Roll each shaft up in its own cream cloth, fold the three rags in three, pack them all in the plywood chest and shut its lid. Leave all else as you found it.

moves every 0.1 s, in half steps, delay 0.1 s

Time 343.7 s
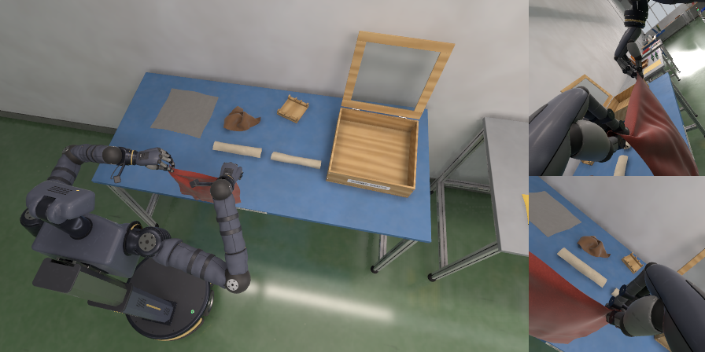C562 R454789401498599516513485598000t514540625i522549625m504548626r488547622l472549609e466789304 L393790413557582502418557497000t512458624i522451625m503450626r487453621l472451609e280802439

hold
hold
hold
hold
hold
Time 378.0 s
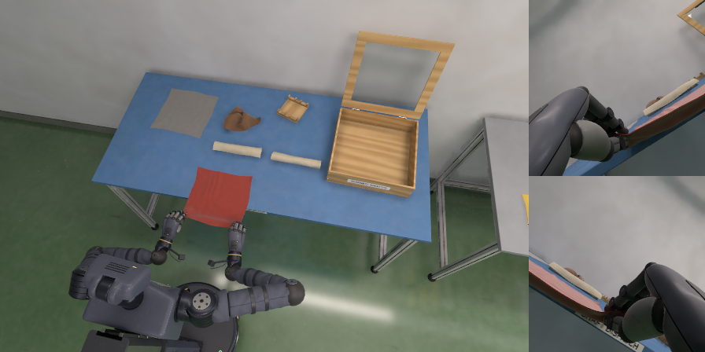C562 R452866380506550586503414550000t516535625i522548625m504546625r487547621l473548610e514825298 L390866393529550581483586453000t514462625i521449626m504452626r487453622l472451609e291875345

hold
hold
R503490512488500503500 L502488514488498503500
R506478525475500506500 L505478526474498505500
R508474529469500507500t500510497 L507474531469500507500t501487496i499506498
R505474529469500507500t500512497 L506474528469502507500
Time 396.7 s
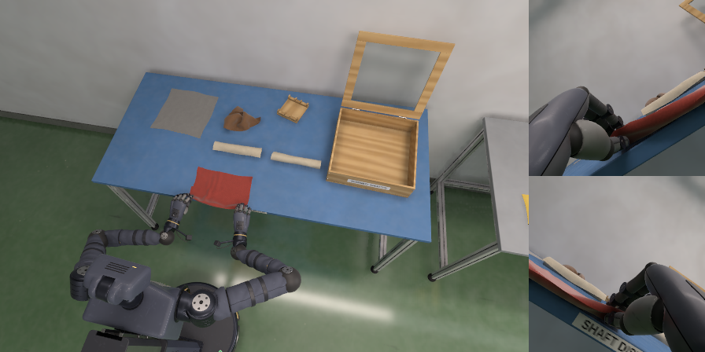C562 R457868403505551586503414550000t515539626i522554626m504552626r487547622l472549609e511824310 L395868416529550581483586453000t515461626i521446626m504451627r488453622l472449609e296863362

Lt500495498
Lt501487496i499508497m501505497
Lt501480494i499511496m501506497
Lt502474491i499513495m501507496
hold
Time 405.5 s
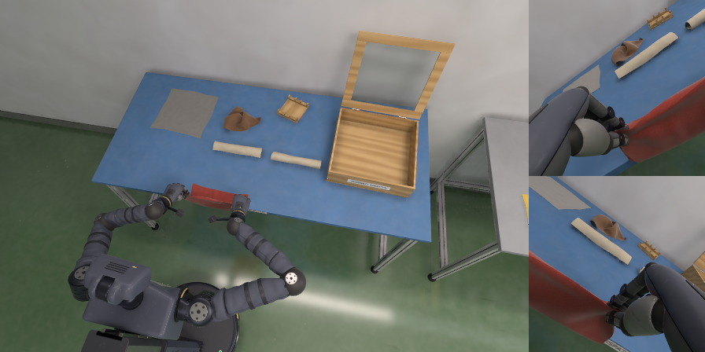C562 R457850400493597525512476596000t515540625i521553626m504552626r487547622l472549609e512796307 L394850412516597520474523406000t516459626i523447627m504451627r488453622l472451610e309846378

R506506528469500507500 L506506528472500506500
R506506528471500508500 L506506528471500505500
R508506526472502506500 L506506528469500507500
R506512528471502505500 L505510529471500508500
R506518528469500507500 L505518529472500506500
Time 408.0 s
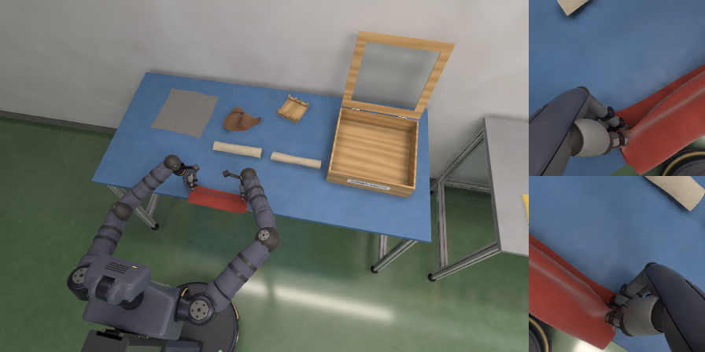C562 R460865415478586453511550586000t515540625i521553626m504552626r487547622l472549609e492798341 L398865428502586449476451417000t516458626i523446627m504451627r488453622l472451610e330833384

Rt502518493i499490496m500495497r500501500l500502500 Lt501481493i497512496m500505497r500498500l500498500
Rt501505497i500501499m500503498r500508500l499508501 Lt500495497i498501498m500496498r500492500l499492501
Rt500491499i500512500m500512500r499518500l499518501 Lt499511499i498492499m500485501r499482500l499480501
Rt500486499i500516499m500515500r499519500l500520500 Lt500517499i499487499m501483499r500481500l500478500
Rt500484500i500516498m500513500r501513500l501513499 Lt500519499i499485499m501486499l501487499
Rt500491500i500509499r501506500l501506499 Lt500510500i499491500m500493499l501495499
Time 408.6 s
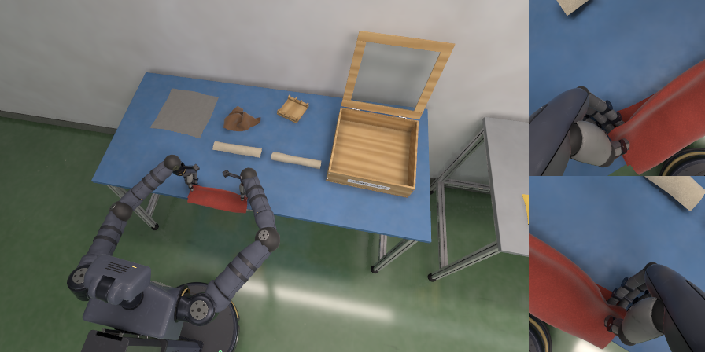C562 R460865415478586453511550586023t515528624i521566625m504566626r487566622l472569609e492798341 L398865428502586449476450417023t515472624i522434626m504434625r487433622l472430610e330833384

Rt500497500i500503500l501502500 Li499497500m500497500
hold
Ri500499500 Lt500499500i500501500
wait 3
R503490512 L503490512
R506480525 L506480525
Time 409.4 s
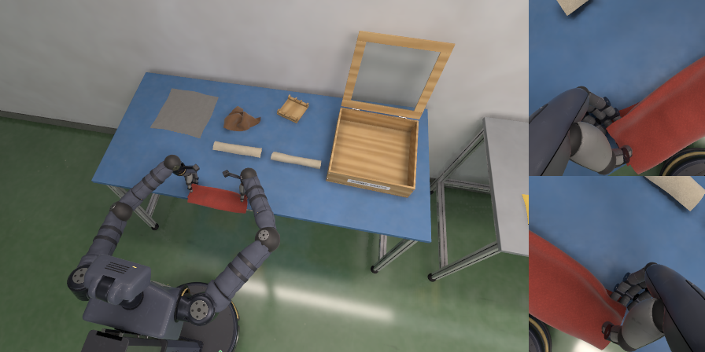C562 R460864416478586453511550586029t515525624i521568625m504569625r487568622l473571609e491798341 L398864429502586449476450417028t515475624i521432626m504432625r488432622l472429610e331832385

R507478531 L506476528
R506478528 L505476526
R504472521507500498500 L505470519508500499500
R502464514515500497500 L503464512515500497500
R502460507518500496500 L501460506518500496500
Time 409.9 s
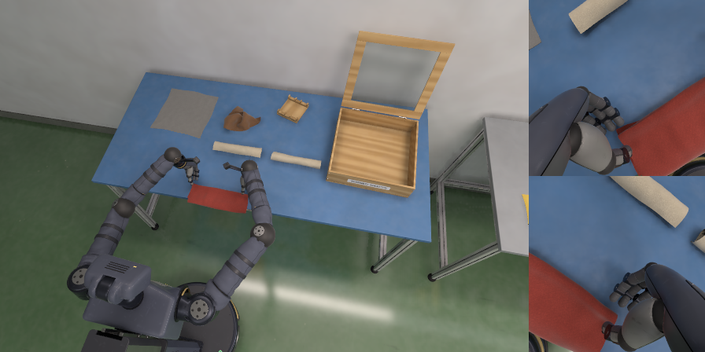C562 R461858423479587456511547588029t515525624i521568625m504569625r487568622l473571609e487797345 L399858436502588452475454415028t515475624i521432626m504432625r488432622l472429610e335826385

R500460503518500496500 L500460503518500496500
R501462506518500496500e516476477 L502464504518500496500
R501466506518500496500e513476480 L501466506516500495500
R500478503 L500478503510500497500
hold
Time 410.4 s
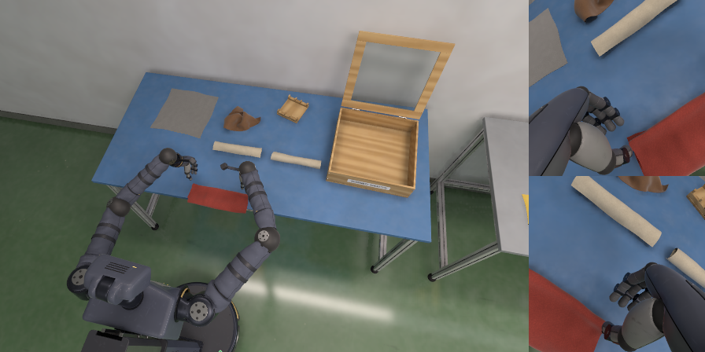C562 R462848425482594472512531594029t515525624i521568625m504569625r487568622l473571609e492790339 L399848437505594467474469408028t515475624i521432626m504432625r488432622l472429610e330824386

R500500500500500500500 L500500500500500500500
hold
hold
B500500504
B501500511
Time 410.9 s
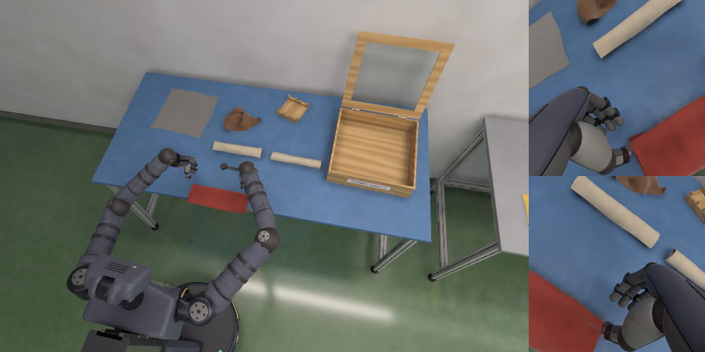C562 R461848425482594472512531594029t515525624i521568625m504569625r487568622l473571609e492790339 L399848438505594467475469408028t515475624i521432626m504432625r488432622l472429610e330824386

B503500521
B504500529
R496500502 L496502502 B504500537
R496500502 B505500544
B506500551
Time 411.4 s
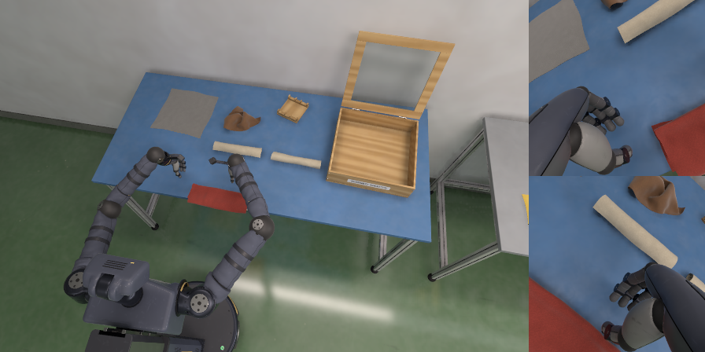C562 R443848436485594470501531595029t515525624i521568625m504569625r487568622l473571609e484790354 L380848441509594468486469406028t515475624i521432626m504432625r488432622l472429610e317824382

L497500500 B507500558
R497500500 B508500564
L497500500 B508501568
B508501572
R498498499 B509501576
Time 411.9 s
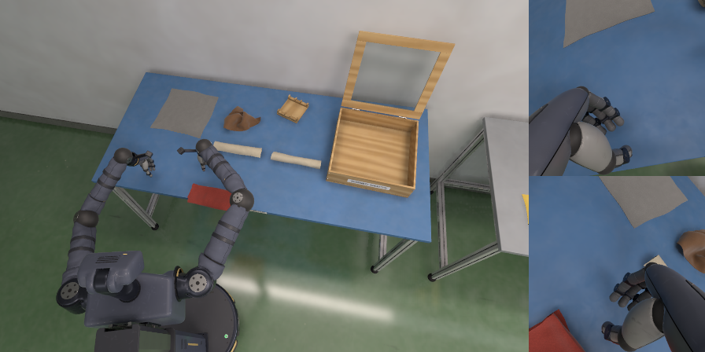C562 R402848452493594467477531592029t515525624i521568625m504569625r487568622l473571609e462790383 L340848442517594471509469405028t515475624i521432626m504432625r488432622l472429610e293824369

L498498499 B510501579
B510501581
B509501581
B509501581
B510501581
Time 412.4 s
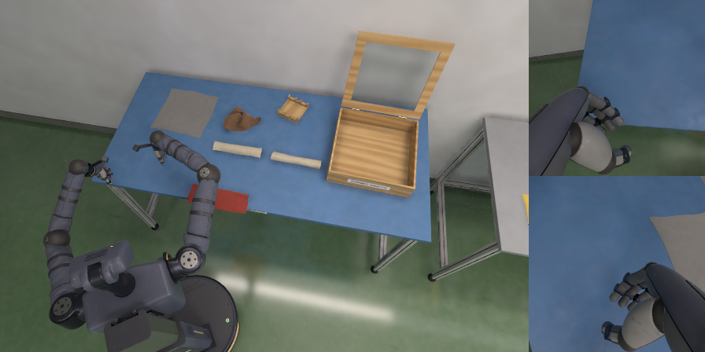C562 R348848457504594467450531581029t515525624i521568625m504569625r487568622l473571609e425790409 L291848428525594477537469413028t515475624i521432626m504432625r488432622l472429610e270824344

B510501579
B509501577
B508501573
B508501569
B508501564
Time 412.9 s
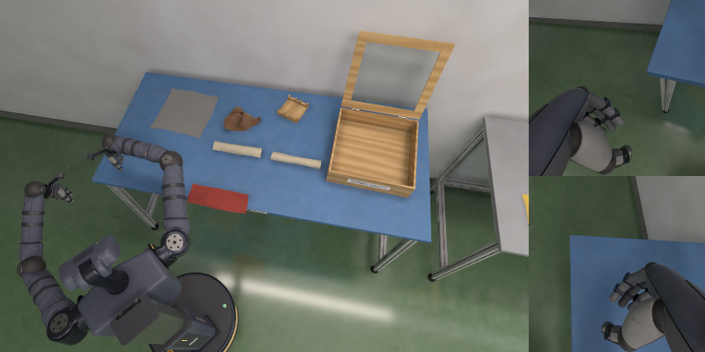C562 R302848448513594469431531565029t515525624i521568625m504569625r487568622l473571609e393790421 L255848405530594485559469425028t515475624i521432626m504432625r488432622l472429610e257824322

B507501559
R502500501 B506501553
L503500500 B505501546
B505500538
B504500530
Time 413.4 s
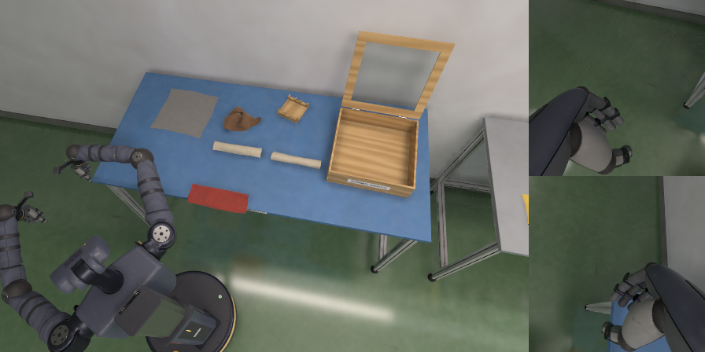C562 R267848432519594472418531549029t515525624i521568625m504569625r487568622l473571609e358790425 L230848380533594492574469440028t515475624i521432626m504432625r488432622l472429610e250824296

R503500502 L502500504 B502500523
B501500515
R504498501 B501500507
B507500501
B519500499
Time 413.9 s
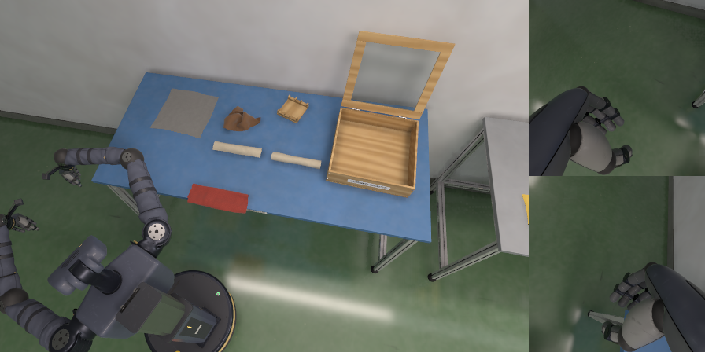C562 R259847428520594473416530545029t515525624i521568625m504569625r487568622l473571609e350790426 L225848374533594494577469444028t515475624i521432626m504432625r488432622l472429610e248824291

B534500498
B545500497
L494506505 B553500497
B556500497
B554500498
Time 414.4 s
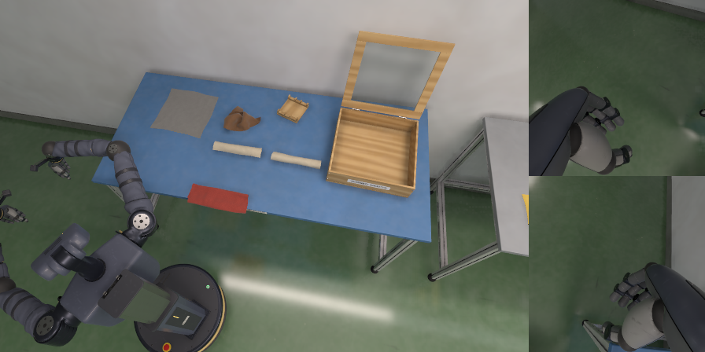C562 R238848441520594473416531545029t515525624i521568625m504569625r487568622l473571609e330790439 L204848388533594493577469444028t515475624i521432626m504432625r488432622l472429610e228824305

B548500498
B539500499
B527500499
B512500500
B502500497
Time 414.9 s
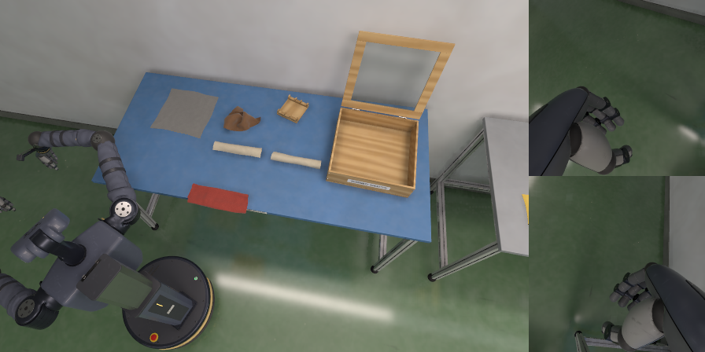C562 R223849452520594473417531545029t515525624i521568625m504569625r487568622l473571609e315790449 L189849399533594493576469443028t515475624i521432626m504432625r488432622l472429610e212824315

B500500491
B502500482
B504500473
R498506506 B505500464
R502502504 L502500504 B505500456
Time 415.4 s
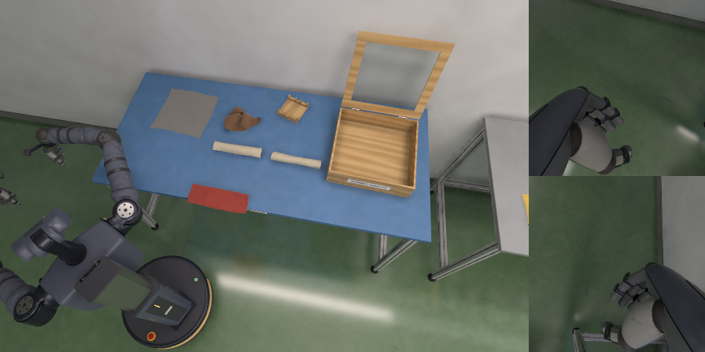C562 R234848461518594471420531552029t515525624i521568625m504569625r487568622l473571609e325790450 L195848410532594490571469437028t515475624i521432626m504432625r488432622l472429610e211824325

B506500449
R506496499 B507500442
B508499436
L500502503 B509499431
R502500501 B509499427
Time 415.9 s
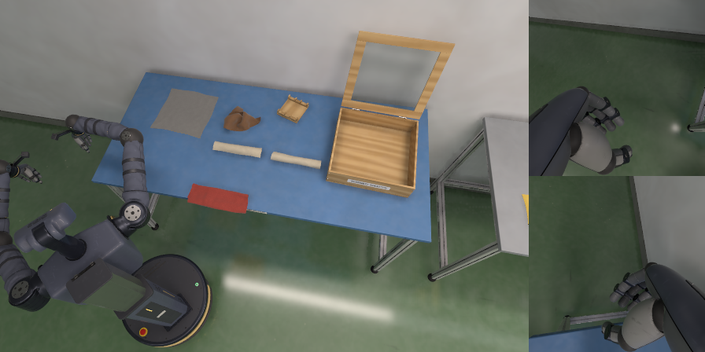C562 R266848482511594468434531569029t515525624i521568625m504569625r487568622l473571609e352791451 L217848441529594483555469423028t515475624i521432626m504432625r488432622l472429610e213824355

B509499423
B510499421
B511499419
B511499418
B510499418
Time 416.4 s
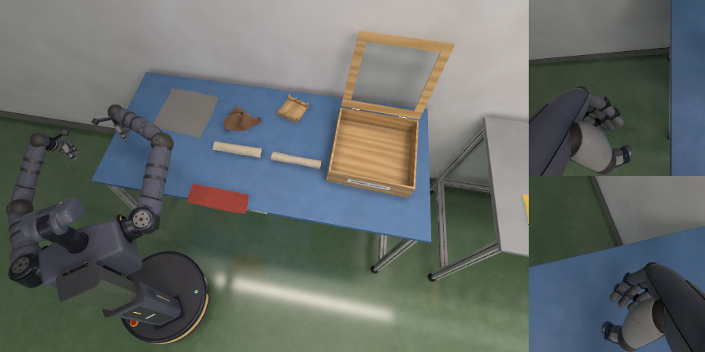C562 R314848497501594466458531585029t515525624i521568625m504569625r487568622l473571609e387791442 L255848473523594475530469410028t515475624i521432626m504432625r488432622l472429610e226824392

B510499419
B510499422
B509499425
B509499429
B508499433
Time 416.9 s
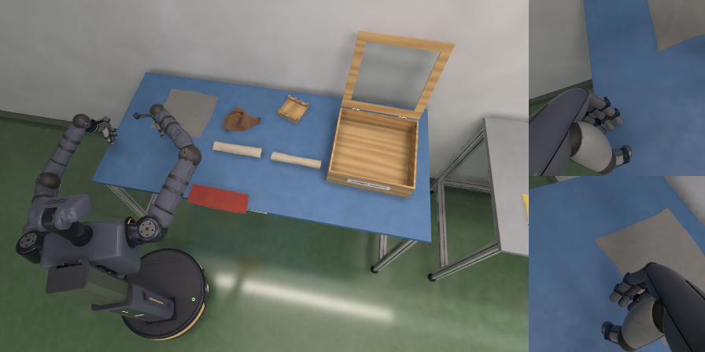C562 R363848498491594468484531594029t515525624i521568625m504569625r487568622l473571609e417791424 L300848492515594470502469405028t515475624i521432626m504432625r488432622l472429610e248824423

B508499439
B507499445
B506499452
R497500500 L497500500 B505499460
B504500467
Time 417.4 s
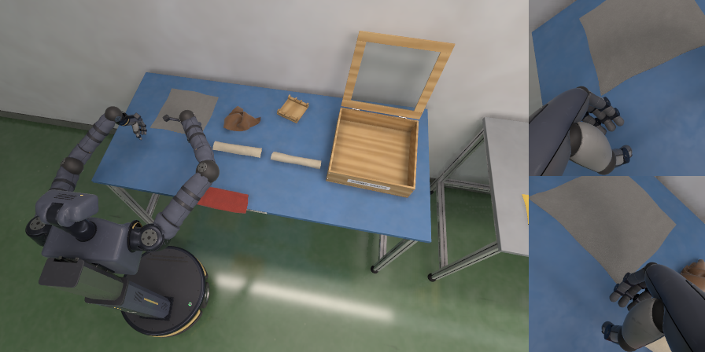C562 R396848490485594470503531595029t515525624i521568625m504569625r487568622l473571609e433791407 L332848497508594467483469406028t515475624i521432626m504432625r488432622l472429610e268824440

L496500499 B503500475
R497498500 B502500483
R494498501 L496500499 B501500492
hold
hold
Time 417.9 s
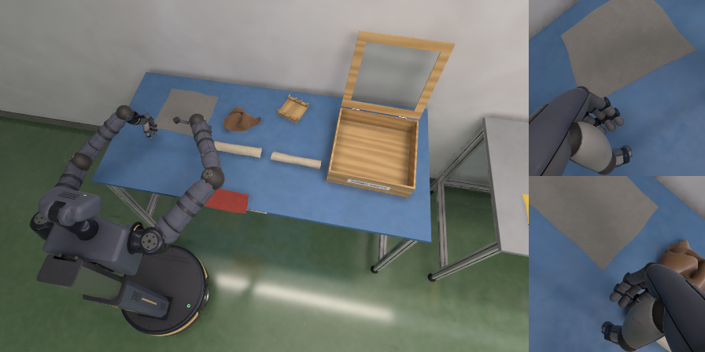C562 R404848487483594471509531595029t515525624i521568625m504569625r487568622l473571609e437791402 L341848497506594467478469407028t515475624i521432626m504432625r488432622l472429610e273824443

R500500500
hold
hold
hold
R490506520507502498500t500501500i500499500m500499500r500498500l500499500 L498506522507502501500t500498500i500503500m500502500r500502500l500502500
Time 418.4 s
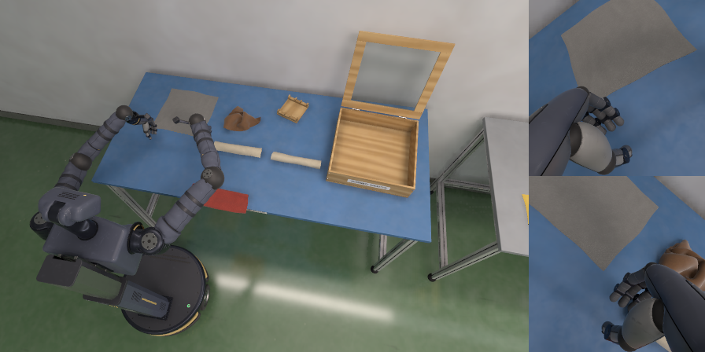C562 R403848487483594471509531595029t515525624i521568625m504569625r487568622l473571609e437791402 L341848497507594467478469407028t515475624i521432626m504432625r488432622l472429610e273824443

R478514541512504494500t500502500m501500500r500496500l500496500 L498514544514504498500t500497500i500502500m500501500r500504500l500504500
R474518550515504494500t501507499i500497500m500498500r500497500 L499518553517506498500t500492498i500505499m500502499
R475518552516504492500t500501500i499500500m500500501 L498520554517506498500t500498500i500502500m500501500
R475518549516506492500t500506499i500497500m500498500 L501518551518506499500t500493499i500505499m500502500
R476516547516506492500t500500501i500498500m500497500 L501516551518506499500t500501501i501500500
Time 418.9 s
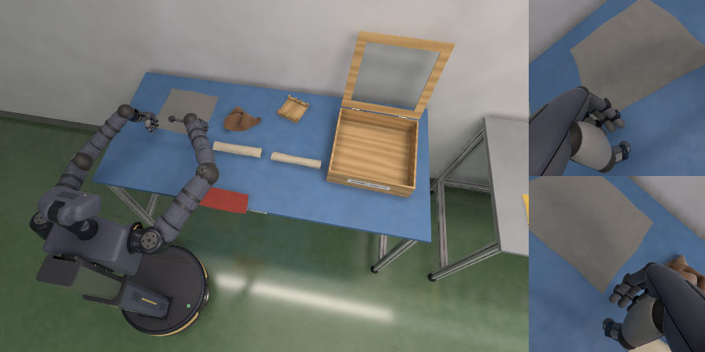C562 R397853500488598484514517597023t515529624i521566625m504568626r487565622l473567609e429793409 L340853511506598481473483405019t515469624i521436625m504434625r488435622l472433610e275824443

R476516547516504492500t500503499m500498499 L499516553516504499500t500497499i500502499
R475518549515504494500t501508498i500495499m500496499e463506525 L498518554517504498500t500503500i500498500m500501500
R476518550515504494500t500502500i500499500m500499500e459506526 L501518551518506499500t500503500
R476518547516504492500t500505499i500497499m500498500 L499520550518506499500t500503501i500498501
R480526542515504494500t499494502i500502501m500501501 L500524546516504499500
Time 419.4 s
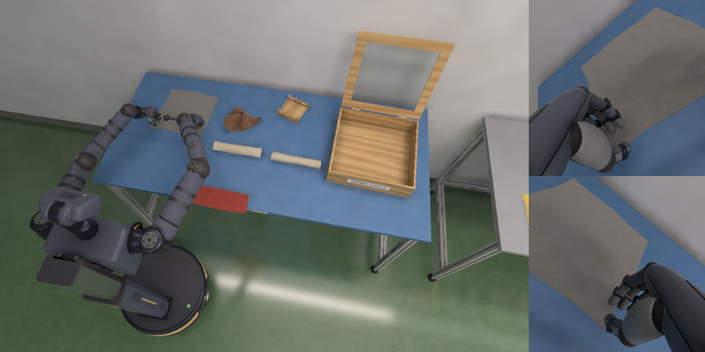C562 R390858514494600499518502598014t516534623i521562625m504564625r487565622l473567609e419795416 L340858526506600496468498405020t515470624i521436625m504435625r488436622l472433610e280823443

R485536539511504496500 L501536538511502499500
R494548531507504498500 L502546530
R498550519i500501500 L504548521503500500500
R502532507 L503530510
R502510501
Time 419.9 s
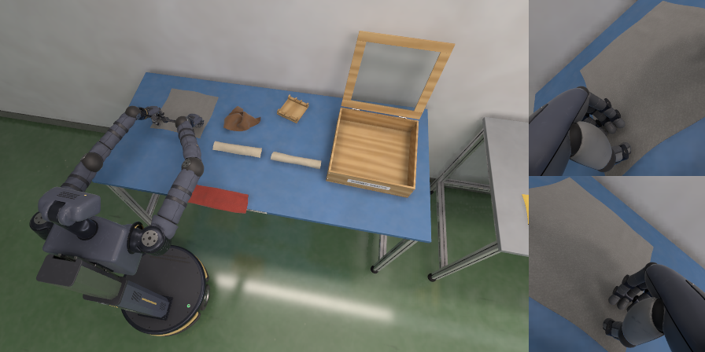C562 R388869521495600504520497598020t515529625i521564625m504565626r487565622l473567609e412804420 L340869534506600501467503406020t515471624i521435626m504435625r488436622l472433610e288824442

hold
hold
L500502500
R500502500 L502504501
R500504500 L501504498
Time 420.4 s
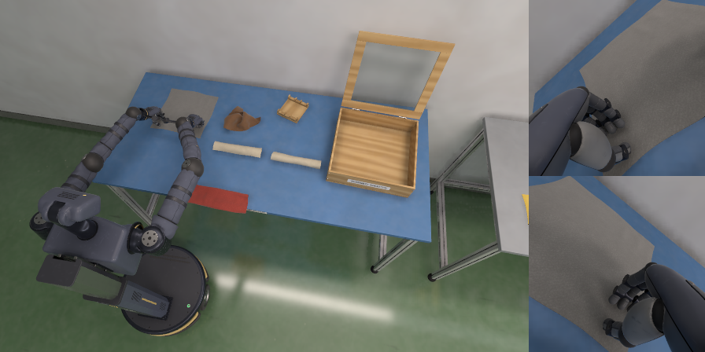C562 R388869521495600504521497598020t515529625i521564625m504565626r487565622l473567609e412804420 L340869534506600501467503406020t515471624i521435626m504435625r488436622l472433610e288824442

R500506500 L501502498
R500506500 L497506500
R498506499 L500506500
R500506500 L500506500
R500508500 L500506500
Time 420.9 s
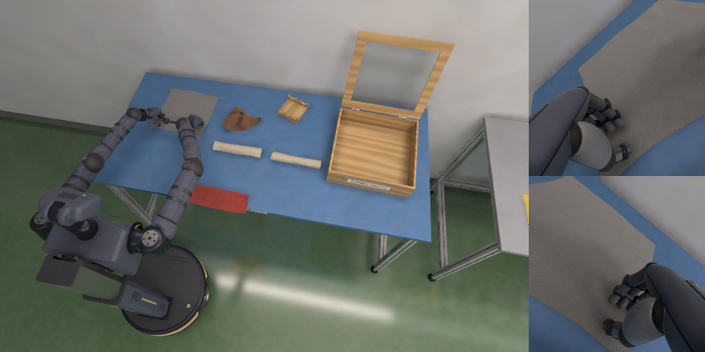C562 R388870521495600504521497598020t515530624i521564625m504565626r487565622l473567609e412805421 L340870534506600501467503406020t515471624i521435626m504435625r488436622l472433610e288824441

hold
hold
Rt501499500 L502506501500500500500 B496500500
B486500500
B472500499
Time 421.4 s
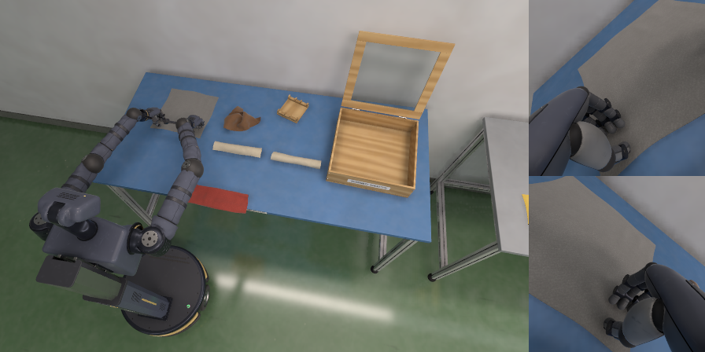C562 R388870519495600504520497598018t515532624i521564625m504565625r487565622l473567609e411804418 L340870532506600501467503406017t515467623i521435626m504435625r488436622l472433610e288824439

Lt500504501 B459500499
Rt500496501 Lt500506502 B449500499
B443500499
Rt500496501m500499500 Lt500506501 B442500498
Rt500496501 B447500499
